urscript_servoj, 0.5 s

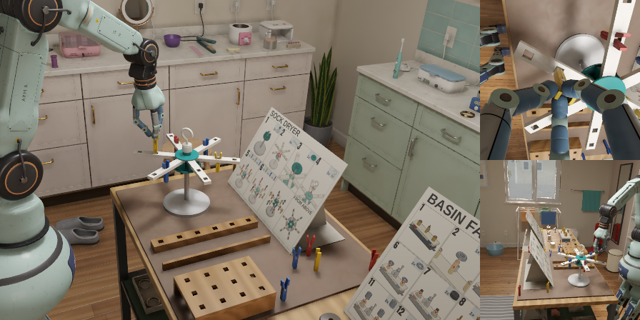R joints -26 7 113 -6 50 58, 398 178 257, 11 0 -99, 88 -47 10, 5, tips 0 -11 147, 10 5 147, -9 5 147. Torso joints 320. Base. Camera 5 -1126 910, 41 78 -48, 90 -44 6
servoj([-0.4559, 0.1264, 1.9752, -0.1004, 0.8763, 1.0040])
rq_move(245)
set_thumb([0.000, -0.011, 0.147])
set_index([0.010, 0.005, 0.147])
set_middle([-0.009, 0.005, 0.147])
set_torso([0.320])
set_base([0.000, 0.000, 0.0000])

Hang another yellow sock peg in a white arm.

servoj([-0.4552, 0.1401, 1.9890, -0.1026, 0.8492, 1.0069])
rq_move(255)
set_thumb([0.000, -0.007, 0.145])
set_index([0.005, 0.002, 0.145])
set_middle([-0.004, 0.002, 0.144])
set_base([0.000, 0.000, -0.0001])
